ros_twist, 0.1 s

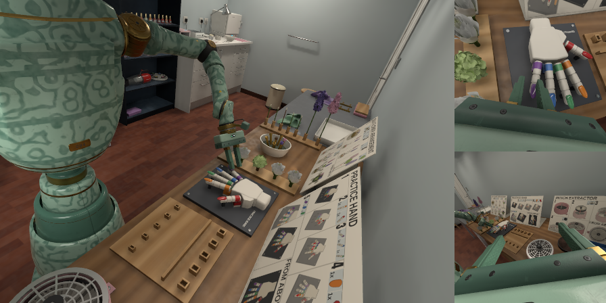R 369 -357 362, 69 70 -19, 72 -70 5, 110. L 458 392 68, 58 -16 -80, -28 -96 -1, 24. Base. Camera 802 -255 572, -44 73 -53, 78 60 18

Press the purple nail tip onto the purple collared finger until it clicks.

right_twist: {linear: {x: 0.000, y: 0.000, z: 0.000}, angular: {x: 0.00, y: 0.00, z: 0.00}}
right_gripper: {position: 0.110}
left_twist: {linear: {x: -0.006, y: -0.001, z: -0.014}, angular: {x: 0.00, y: 0.00, z: 0.00}}
left_gripper: {position: 0.024}
cmd_vel: {linear: {x: 0.000, y: 0.000}, angular: {z: 0.00}}
